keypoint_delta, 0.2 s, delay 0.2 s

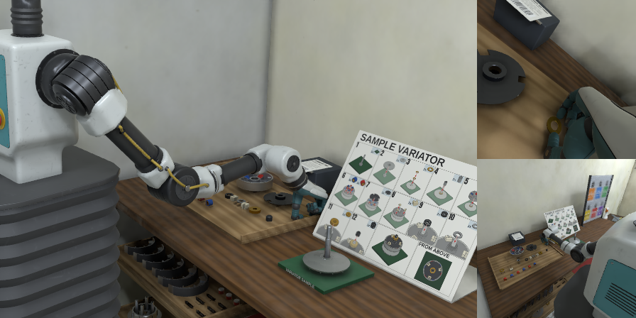R 219 756 1733, 2 100 2, 81 -3 58, 14, tips 17 25 106, 17 65 108, 6 44 73, -10 40 65, -21 39 59. Base. Camera 761, 1 32 95, 100 -4 0

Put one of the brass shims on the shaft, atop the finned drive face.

R500496501511499507488500491t501503499i501495498m500500495r500500496l501500496 B500500500
